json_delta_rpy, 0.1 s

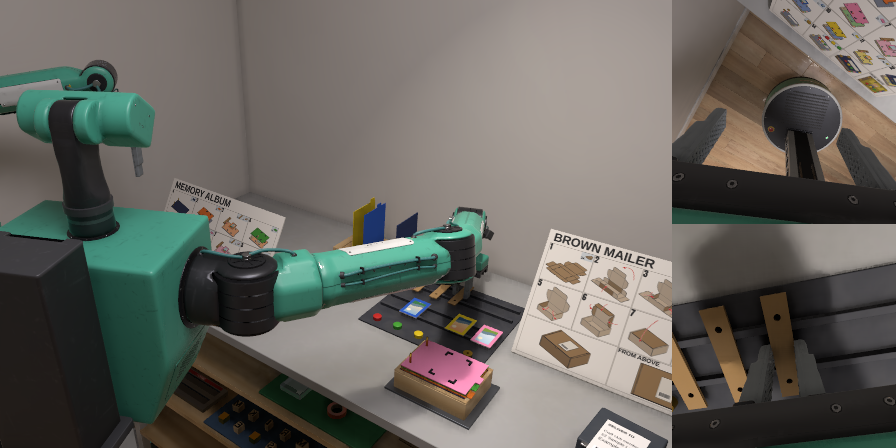R 680 -603 26, 1 0 -100, -43 -91 -1, 21. L 454 211 394, 0 0 -100, 0 -100 0, 110. Base. Camera -703 -574 893, 87 20 -44, 22 -98 0

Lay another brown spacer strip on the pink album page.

{"right": {"position": {"x": -0.9, "y": 0.0, "z": 4.9}, "grip": 0.11}}
